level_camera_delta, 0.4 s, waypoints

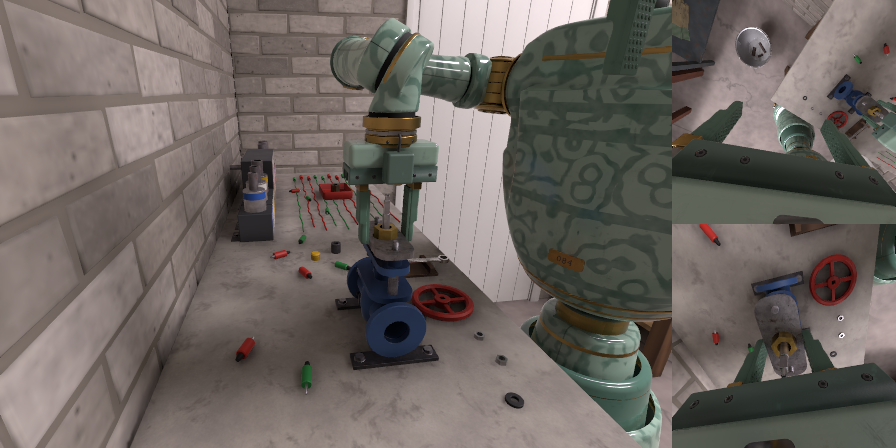R 67 177 442, 0 100 0, 99 0 16, 49. L 198 -22 174, 0 100 0, -48 0 87, 110. Base. Camera 334, 0 35 94, 100 0 0

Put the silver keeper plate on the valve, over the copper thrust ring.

R499502500500500500517 L500500500 B500500500
